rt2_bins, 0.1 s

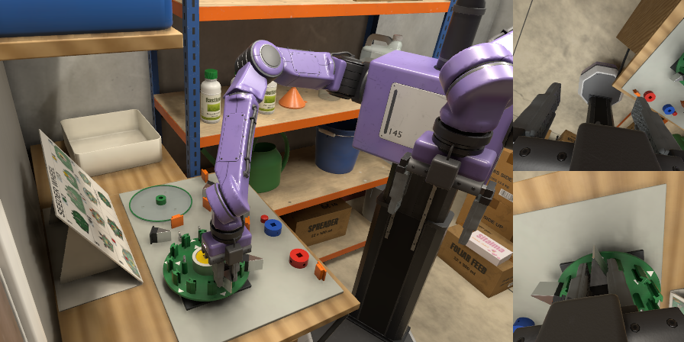R 585 -216 111, 0 0 -100, 91 -41 0, 24. L 525 125 422, 0 0 -100, 0 -100 0, 94. Base. Camera 1067 184 770, -70 -49 -52, -61 79 7

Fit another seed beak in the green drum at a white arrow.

0 128 128 127 128 128 128 255 128 128 128 128 128 128 0 128 128 128
